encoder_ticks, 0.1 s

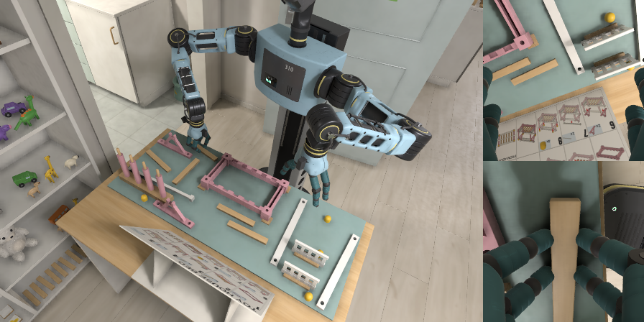R joints 83 54 -113 118 72 -67 -118, 379 -196 23, 0 0 -100, -99 -11 0, 15, tips 19 -15 129, 19 17 131, -19 16 131, -19 -16 130. L joints 100 73 -77 106 99 -111 -64, 423 354 319, 0 0 -100, 15 99 0, 112, tips 19 66 131, 19 -66 131, -19 -66 131, -19 66 131. Torso joints 696. Base. Camera 927 570 961, -50 -45 -74, -71 70 5
2989,2666,765,3390,2862,1287,705,15,19,-15,129,19,17,131,-19,16,131,-19,-16,130,3180,2883,1175,3254,3175,788,1318,112,19,66,131,19,-66,131,-19,-66,131,-19,66,131,696,0,0,2048

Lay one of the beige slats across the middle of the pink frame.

3006,2675,775,3408,2876,1269,706,0,19,8,118,19,-20,107,-19,-22,106,-19,21,107,3181,2884,1176,3256,3175,788,1318,112,19,66,131,19,-66,131,-19,-66,131,-19,66,131,696,0,0,2048
